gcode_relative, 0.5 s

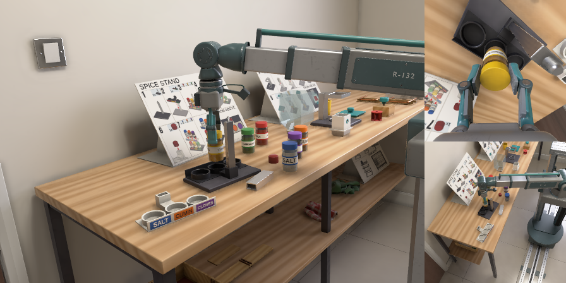R 340 -580 121, 0 -1 -100, 86 50 0, 44. Base. Camera 1072 121 391, -69 -67 -27, -68 73 -7

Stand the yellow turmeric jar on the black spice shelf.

G91 G1 X0.1 Y-0.4 Z-24.5 A0.0 B0.0 C0.0 S34.1
